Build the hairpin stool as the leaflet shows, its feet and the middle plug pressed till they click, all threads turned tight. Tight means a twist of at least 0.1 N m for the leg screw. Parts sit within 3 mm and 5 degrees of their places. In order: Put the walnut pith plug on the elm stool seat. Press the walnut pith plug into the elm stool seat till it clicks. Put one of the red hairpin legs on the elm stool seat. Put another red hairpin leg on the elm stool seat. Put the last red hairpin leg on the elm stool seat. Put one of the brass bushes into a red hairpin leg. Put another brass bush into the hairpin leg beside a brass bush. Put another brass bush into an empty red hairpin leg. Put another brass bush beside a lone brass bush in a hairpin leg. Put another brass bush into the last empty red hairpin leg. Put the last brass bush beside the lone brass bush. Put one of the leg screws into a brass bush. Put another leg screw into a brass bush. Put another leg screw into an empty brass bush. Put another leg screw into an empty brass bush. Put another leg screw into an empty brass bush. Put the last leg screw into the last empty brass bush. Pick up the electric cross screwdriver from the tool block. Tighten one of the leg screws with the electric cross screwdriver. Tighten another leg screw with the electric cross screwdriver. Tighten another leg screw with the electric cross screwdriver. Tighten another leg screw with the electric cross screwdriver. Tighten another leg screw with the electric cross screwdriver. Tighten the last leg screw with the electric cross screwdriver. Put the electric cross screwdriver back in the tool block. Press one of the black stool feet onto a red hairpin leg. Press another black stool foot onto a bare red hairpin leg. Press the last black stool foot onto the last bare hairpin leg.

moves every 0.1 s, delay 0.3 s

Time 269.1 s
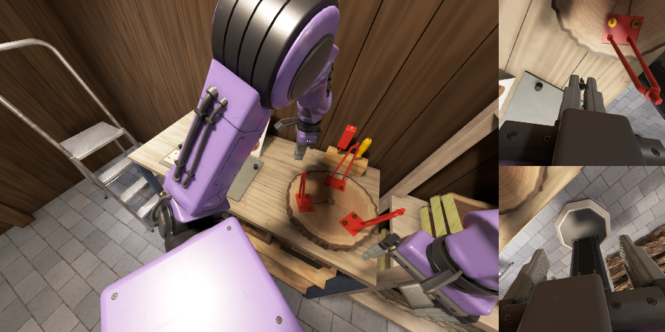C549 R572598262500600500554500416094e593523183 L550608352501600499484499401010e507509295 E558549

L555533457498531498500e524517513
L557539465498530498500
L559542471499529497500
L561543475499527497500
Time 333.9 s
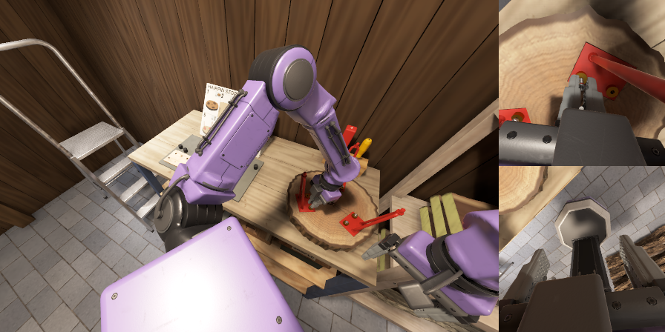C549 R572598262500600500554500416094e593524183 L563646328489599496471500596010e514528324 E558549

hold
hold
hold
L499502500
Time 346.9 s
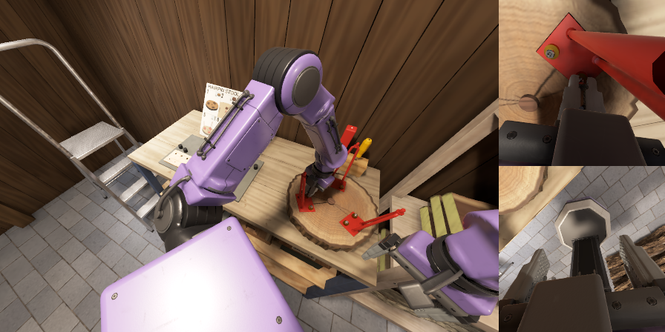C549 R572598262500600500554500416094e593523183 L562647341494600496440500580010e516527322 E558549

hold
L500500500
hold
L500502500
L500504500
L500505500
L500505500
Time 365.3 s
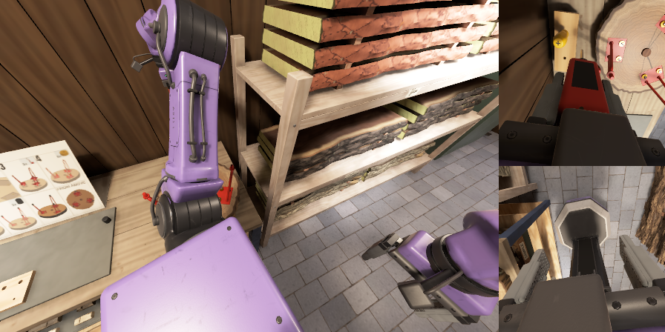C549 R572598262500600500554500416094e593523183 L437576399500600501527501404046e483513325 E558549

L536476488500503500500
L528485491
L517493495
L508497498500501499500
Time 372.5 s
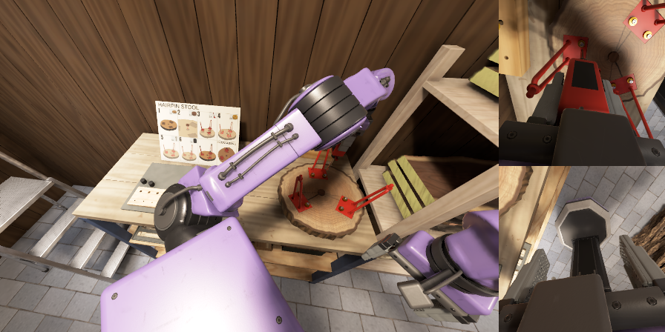C549 R572598262500600500554500416094e592523183 L587605368499600500481500402046e530536308 E558549

L500498500
L500500501
L499504502
L497509502
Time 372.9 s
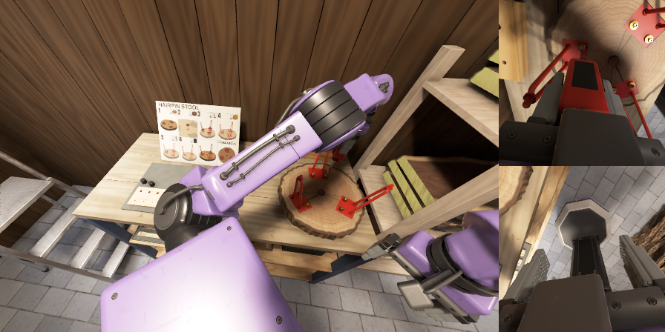C549 R572598262500600500554500416094e593524183 L588607368500600500481500402046e531537308 E558549

L497510501
L498508501
L499507500
L500507500
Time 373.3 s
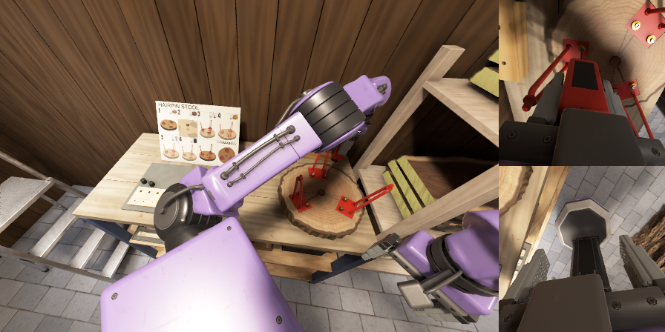C549 R572598262500600500554500416094e593524183 L588610369500600500481500402046e531537309 E558549

L500507500
L500506500
L500507501
hold
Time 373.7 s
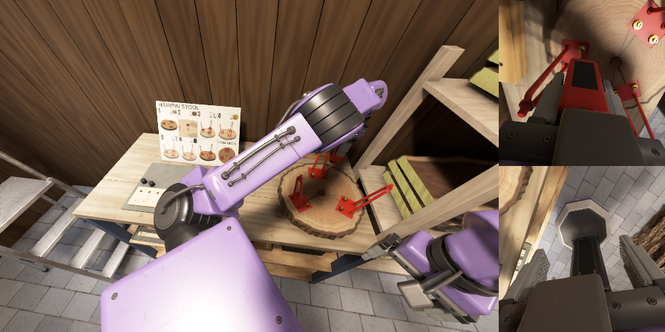C549 R572598262500600500554500416094e593524183 L588612369500600500481500402046e532538310 E558549

hold
L501507501
hold
hold
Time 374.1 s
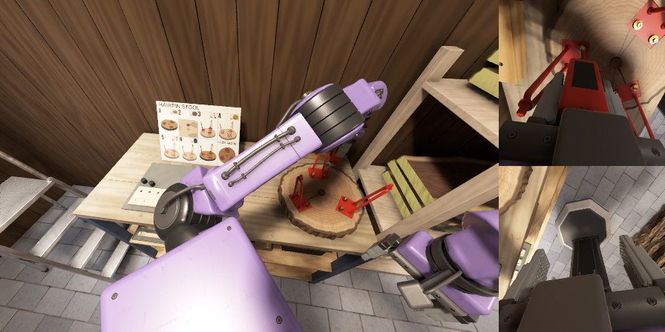C549 R572598262500600500554500416094e593524183 L588612369500600500481500402046e532538310 E558549

L501507501
hold
L500507501
L500507501
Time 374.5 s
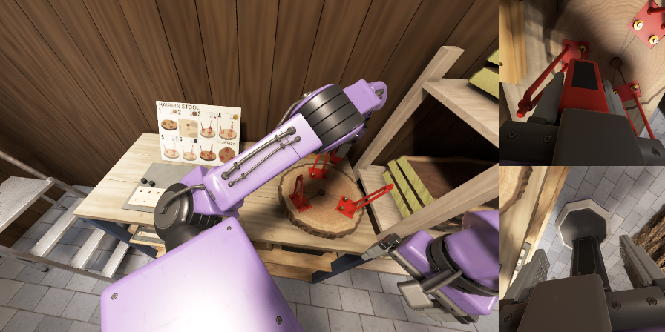C549 R572598262500600500554500416094e593524183 L588612369500600500481500402046e532538310 E558549

hold
L501507501
hold
L501507501
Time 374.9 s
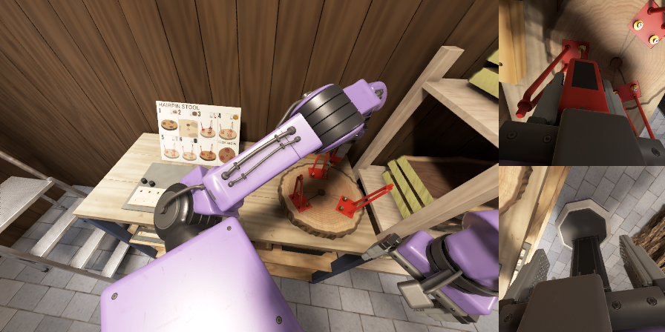C549 R572598262500600500554500416094e593524183 L588612369500600500481500402046e532538310 E558549

hold
L500507501
hold
hold
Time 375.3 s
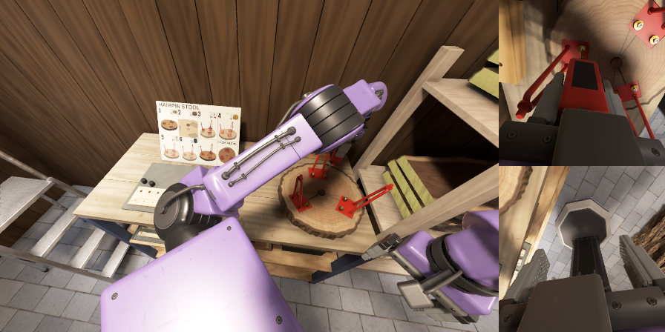C549 R572598262500600500554500416094e593524183 L588613369500600500481500402046e532538310 E558549

L501507501
hold
L501507501
hold
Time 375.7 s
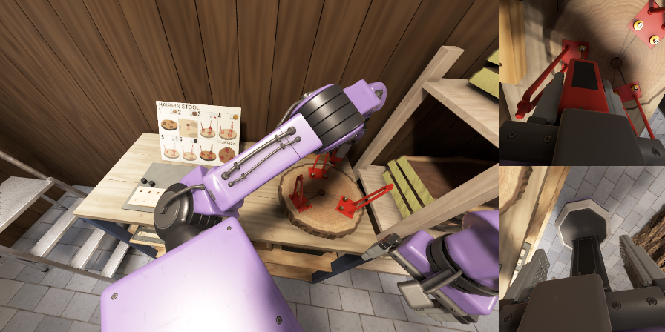C549 R572598262500600500554500416094e593524183 L588613369500600500481500402046e532538310 E558549

L500507501
hold
L500507501
L501507501
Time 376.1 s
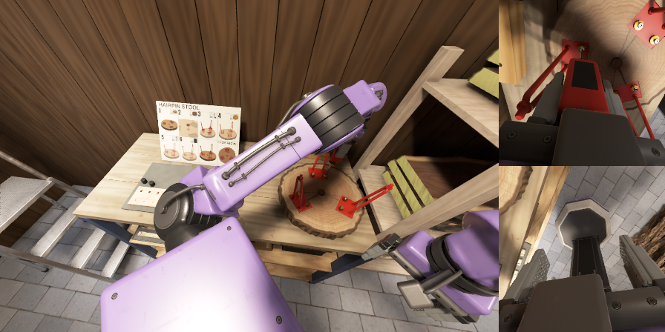C549 R572598262500600500554500416094e593524183 L588613369500600500481500402046e532539310 E558549

L501507501
hold
L500507501
hold
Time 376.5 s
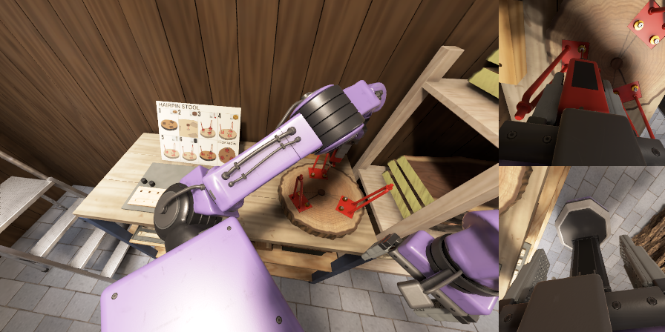C549 R572598262500600500554500416094e593524183 L588613369500600500481500402046e532539310 E558549

L501508501
hold
hold
hold
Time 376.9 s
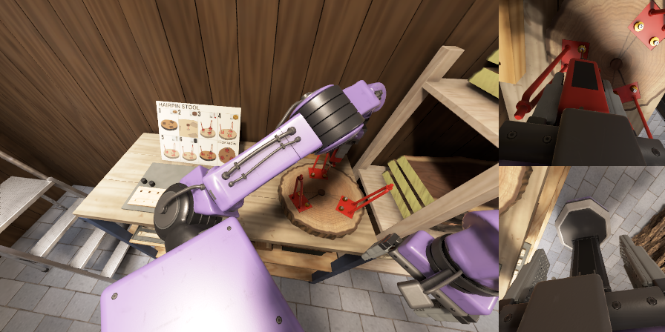C549 R572598262500600500554500416094e593524183 L588613369500600500483500401046e532539310 E558549

L501505501
L501502501
L500501501500499500500e502501496
L500500501500497500500
L500499501500494500500
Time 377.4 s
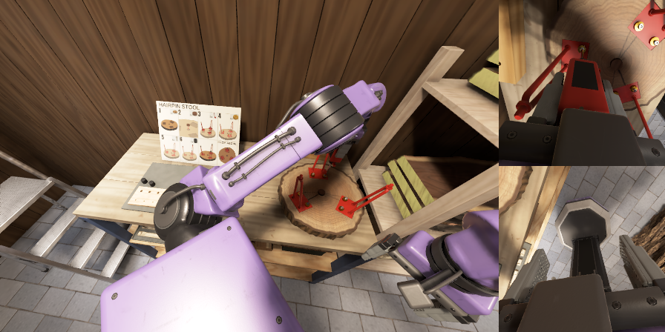C549 R572598262500600500554500416094e593524183 L588613369500600500482500402046e532539310 E558549

L501498500501493500500
L500496500501495500500
L499492500
L495483501
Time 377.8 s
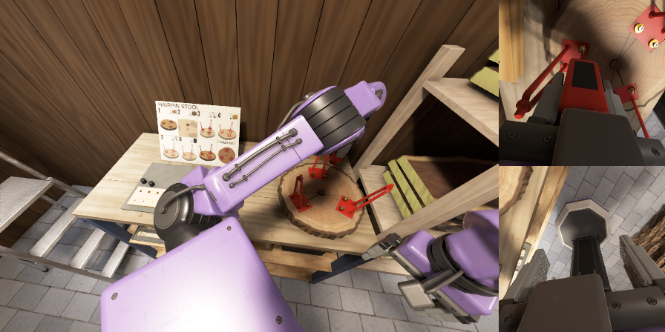C549 R572598262500600500554500416094e592523183 L588613369500600499488499401046e532539309 E558549

L489476501500502500500
L476477502500505500500
L465485503500508500500
L466497503500507500500
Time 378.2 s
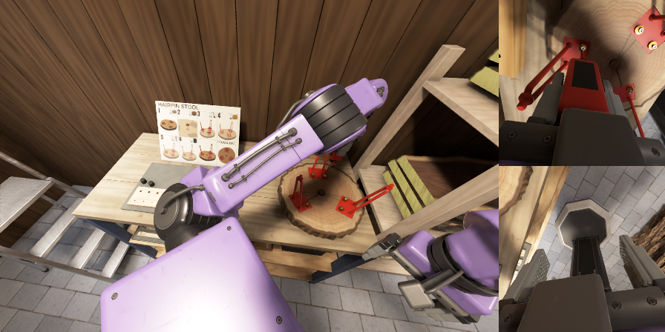C549 R572598262500600500554500416094e592523183 L587610369500600500490500401046e532538308 E558549

L476506503500505500500
L488507502
L496504501
hold
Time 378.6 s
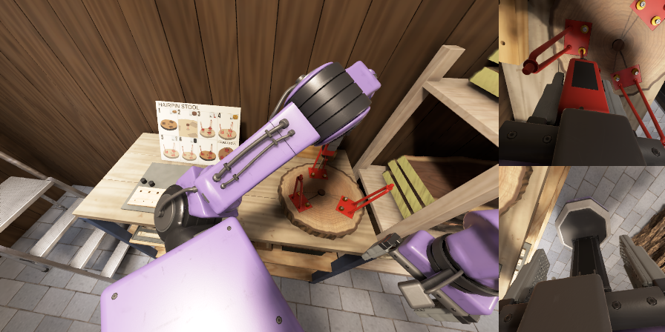C549 R572598262500600500554500416094e593524183 L577606370501600500482500402046e528530305 E558549

hold
hold
L499499499
hold
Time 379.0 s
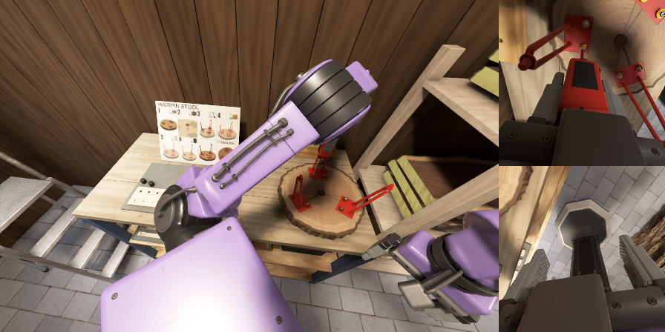C549 R572598262500600500554500416094e592523183 L575607370500600500481500402046e527529305 E558549

L500502499
L499507498
L499510498
L499509499
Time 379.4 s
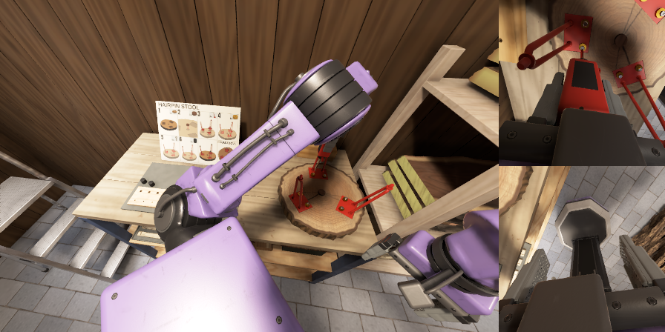C549 R572598262500600500554500416094e592523183 L575608370500600500481500402046e527529305 E558549

L500507500
L500507499
L500507499
L500507499500500500500
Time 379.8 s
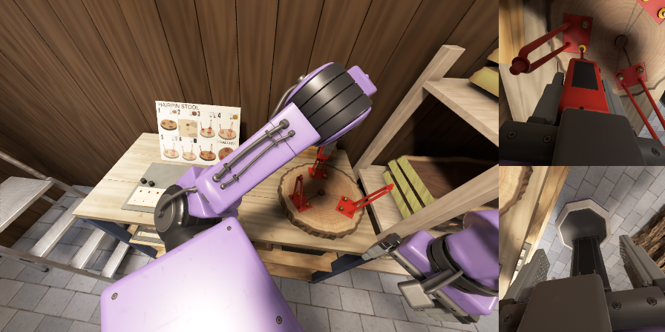C549 R572598262500600500554500416094e593523183 L574611370500600500481500402046e528530305 E558549

hold
hold
hold
L500508501
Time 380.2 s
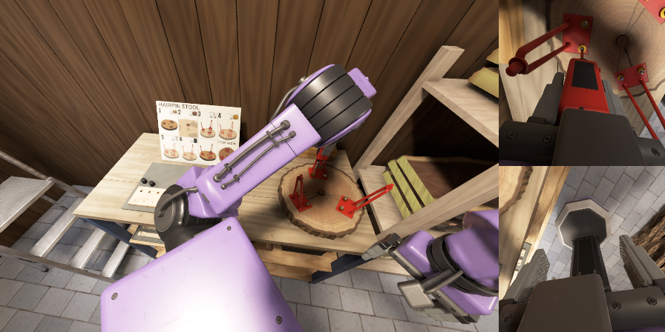C549 R572598262500600500554500416094e593524183 L575612370500600501481501402046e529530306 E558549

hold
hold
hold
L501508500
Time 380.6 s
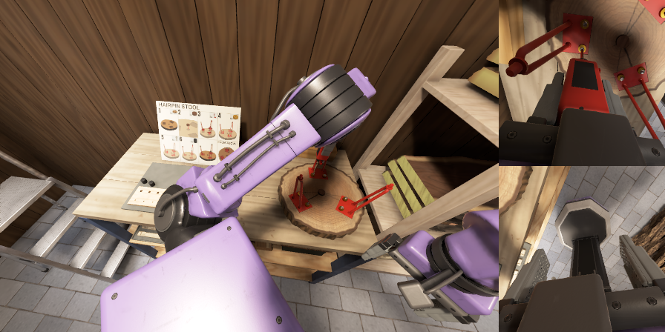C549 R572598262500600500554500416094e593524183 L575612370500600500481500402046e529530306 E558549

hold
hold
hold
L500508500
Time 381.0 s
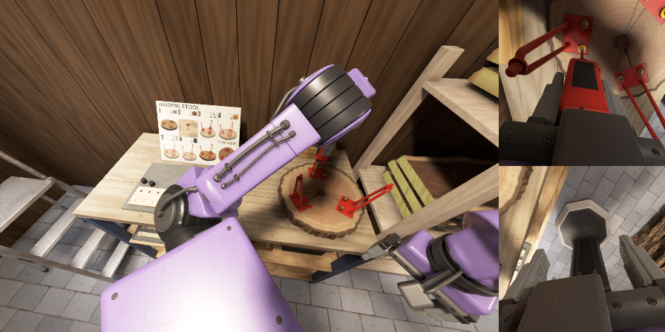C549 R572598262500600500554500416094e593524183 L575612370500600501481501402046e529531306 E558549

hold
hold
hold
hold
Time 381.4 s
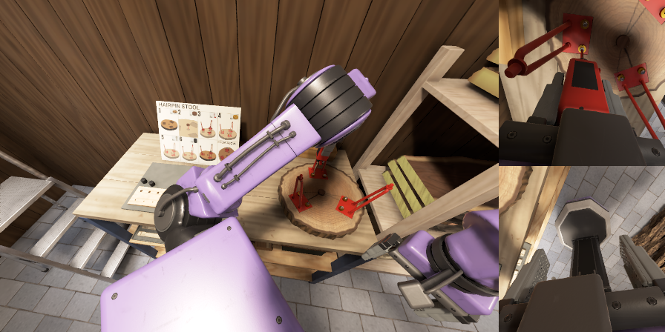C549 R572598262500600500554500416094e593524183 L575612370500600501481501402046e529531306 E558549

hold
L500508500
hold
hold
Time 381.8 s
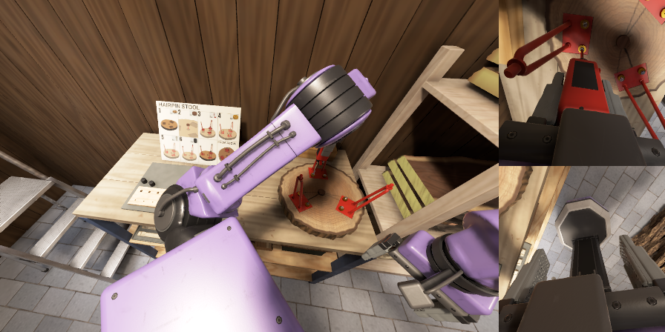C549 R572598262500600500554500416094e593524183 L575613370500600501481501402046e529531306 E558549

hold
hold
hold
L500508500
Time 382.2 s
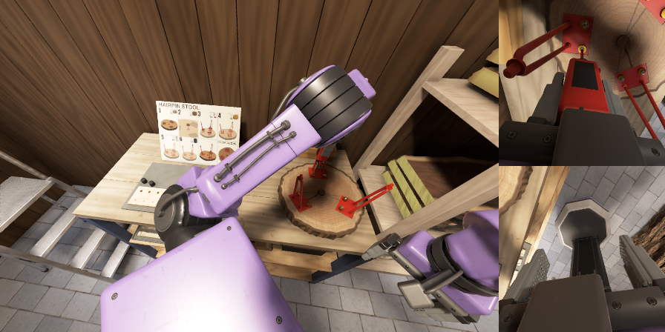C549 R572598262500600500554500416094e593524183 L575613370500600501481501402046e529531306 E558549

hold
hold
hold
hold
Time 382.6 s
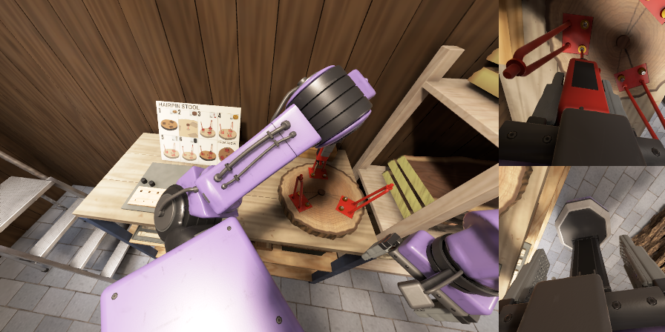C549 R572598262500600500554500416094e593524183 L575613370500600501481501402046e529531306 E558549

L501508500
hold
hold
hold
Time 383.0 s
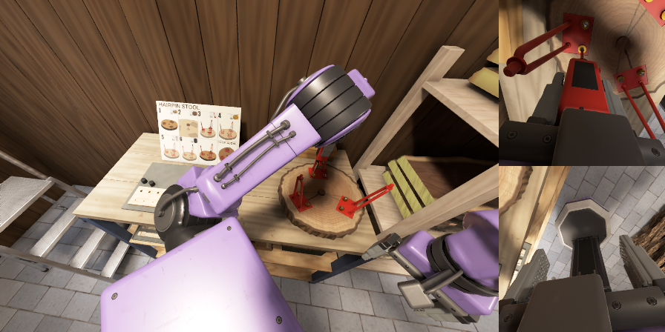C549 R572598262500600500554500416094e593524183 L575613370501600500483500401046e529531306 E558549

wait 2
L501506500
L501503500
L500502500499499500500
L500501500499496500500
L500500500499494500500
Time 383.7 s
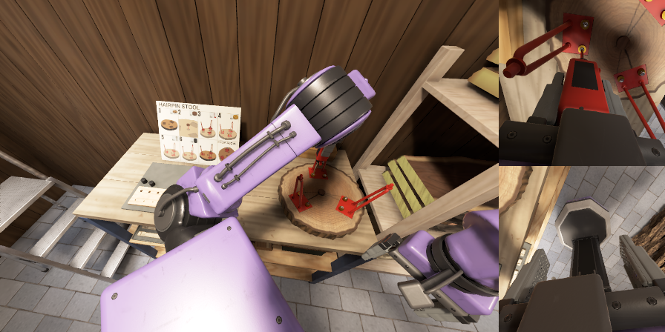C549 R572598262500600500554500416094e593524183 L575613370500600501482501402046e529531306 E558549

L500499500499493500500
L500497499
L500493499500497500500
L498484496
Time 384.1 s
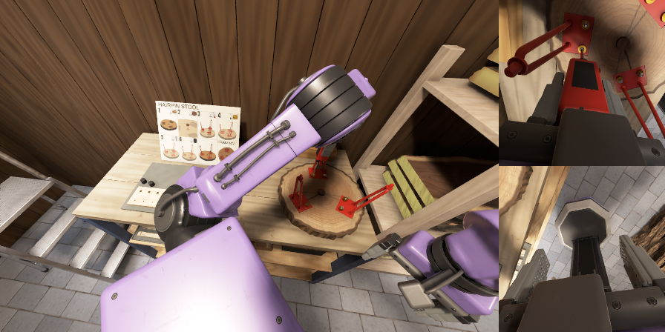C549 R572598262500600500554500416094e593523183 L574613370500600500487500401046e528531305 E558549

L494477492500500500500e487482497
L483477480500502500500e477469491
L473481467500504500500e467461485
L465487455500505500500e464460473
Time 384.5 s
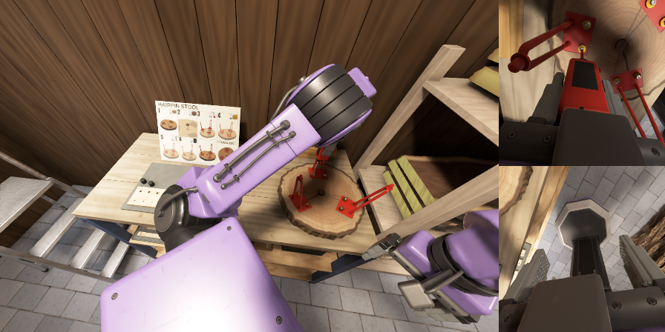C549 R572598262500600500554500416094e592523182 L574611369500600500490500400046e528530304 E558549

L462491450499506500500e461462470
L463496452499505501500e466470471
L469501460499505501500e469477479
L478508473e478486491
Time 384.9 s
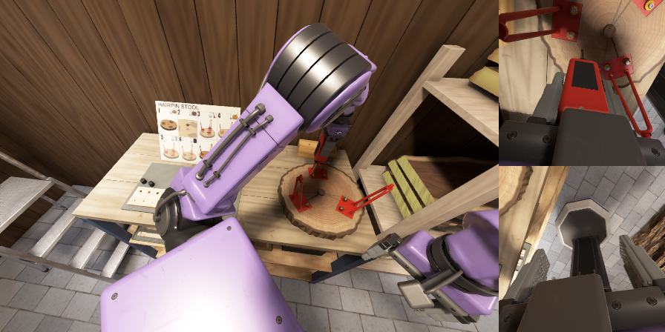C549 R572598262500600500554500416094e593523182 L567605360500600500487500401046e518518299 E558549

L487513484e488493499
L494511493
hold
hold
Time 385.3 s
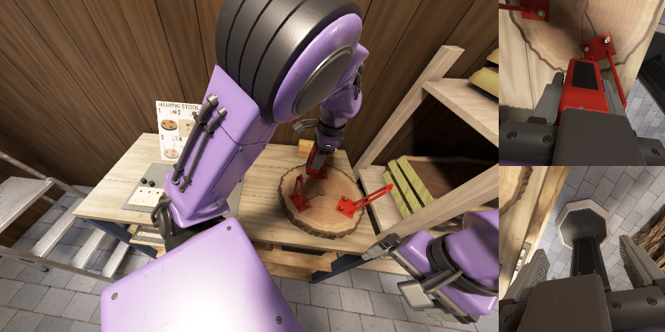C549 R572598262500600500554500416094e593524183 L555605345500600500481500402046e506508291 E558549

hold
hold
L500504499501500499500
L501508499
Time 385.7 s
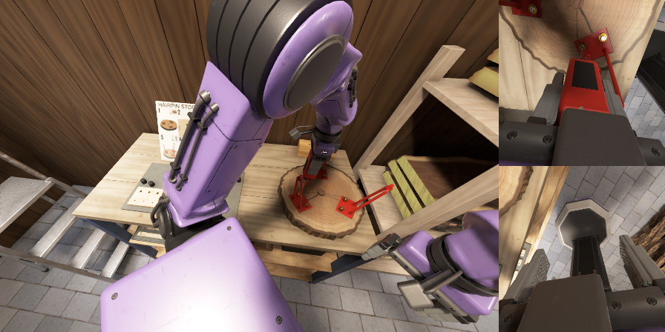C549 R572598262500600500554500416094e592524183 L554608344499600499481499402046e506508291 E558549

L501510499
L501508500
L500507500
L500507500
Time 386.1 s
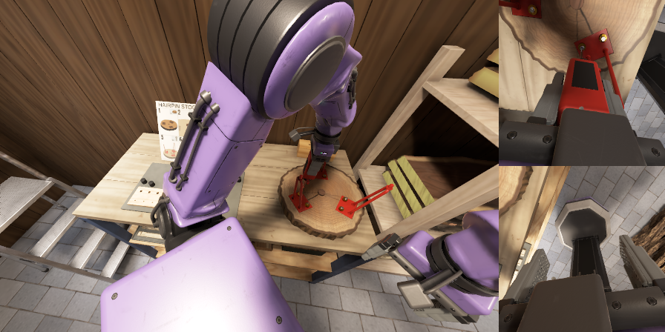C549 R572598262500600500554500416094e593524183 L554609343500600500481500402046e507509291 E558549

L500506500
L500507500
L501508500
hold
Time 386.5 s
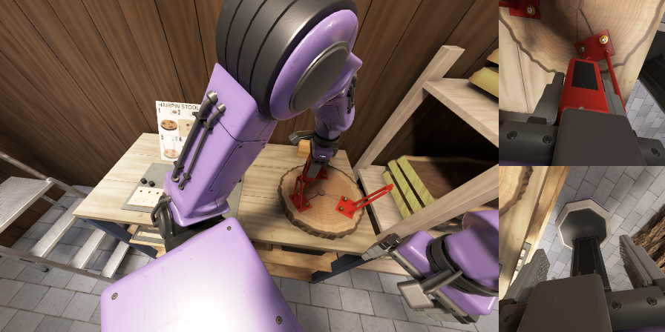C549 R572598262500600500554500416094e593524183 L555612344500600500481500402046e508510293 E558549

hold
hold
L500508500
hold
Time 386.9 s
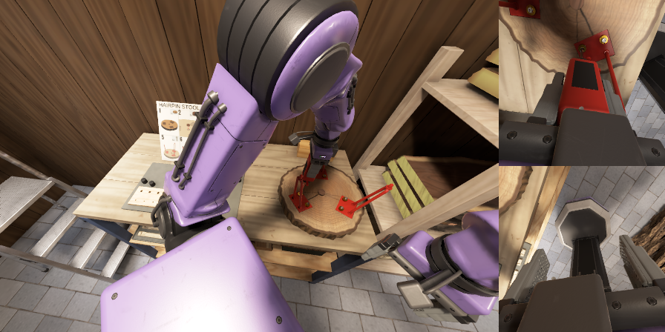C549 R572598262500600500554500416094e593524183 L555612344500600501481501402046e509510293 E558549

hold
L501508501
hold
hold
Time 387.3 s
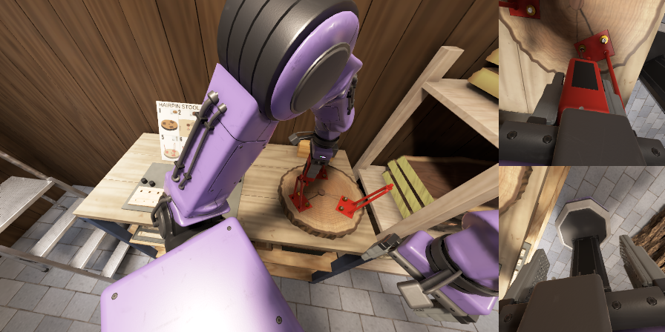C549 R572598262500600500554500416094e593524184 L555612344500600501481501402046e509510293 E558549

L500508500
hold
hold
hold
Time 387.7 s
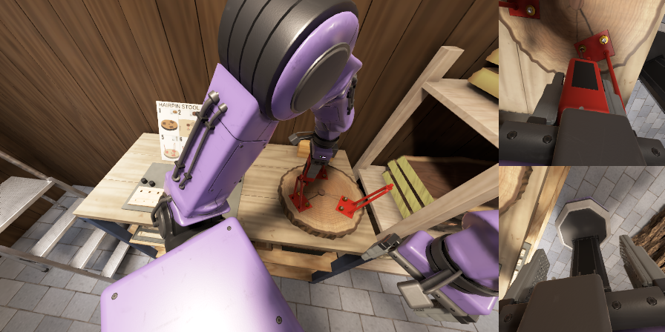C549 R572598262500600500554500416094e593524183 L555612344500600501481501402046e509510293 E558549

L501508501
hold
hold
hold
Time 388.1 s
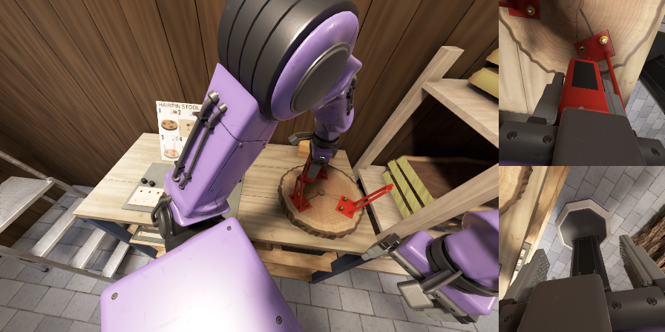C549 R572598262500600500554500416094e593524183 L555613344500600501481501402046e509510293 E558549

hold
hold
L501508500
hold
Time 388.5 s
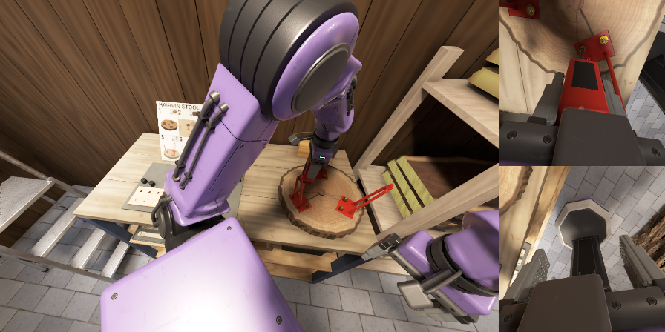C549 R572598262500600500554500416094e593524183 L555613344500600500481500402046e509510293 E558549

hold
hold
hold
L500507500
